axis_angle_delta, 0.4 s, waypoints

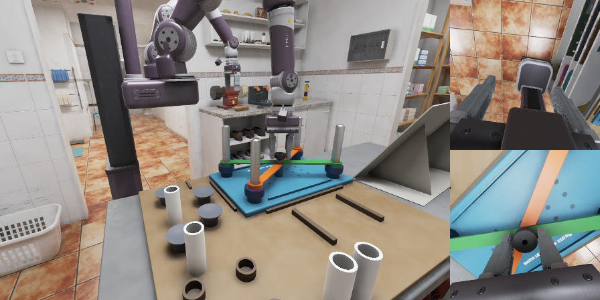R 317 -386 957, -4 -6 -100, -88 48 0, 40. L 438 180 1137, 0 0 -100, 0 -100 0, 94. Base. Camera -108 -884 1192, 40 86 -32, 90 -43 -2

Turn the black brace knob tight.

right position: -0.1 0.0 -0.2; rotation: 0.85 -0.53 0.01 4.0
left position: 0.1 0.0 0.0
base: 0.0 0.0 0.0
